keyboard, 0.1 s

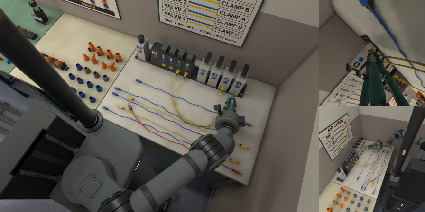R 314 930 448, 34 39 85, -14 92 -36, 15. Base. Camera 979, -4 91 41, 100 5 0

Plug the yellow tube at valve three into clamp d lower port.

> d1 r1 w3 e1 x15
